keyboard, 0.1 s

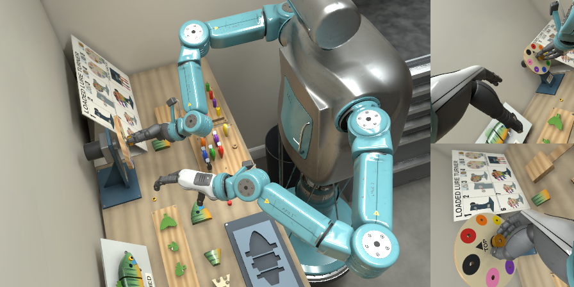R -330 981 814, -94 2 -34, -22 73 64, 32, tips 15 23 125, 24 71 125, 7 70 125. L -160 918 575, -50 86 10, 83 51 -20, 96, tips 15 12 123, 21 -106 124, 4 -106 125. Base. Camera 1182, -6 78 62, 100 8 0

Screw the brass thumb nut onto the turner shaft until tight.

R> f1 k6 l3 x8 thumb 0 2 0 index 0 -1 0 middle 0 -2 0
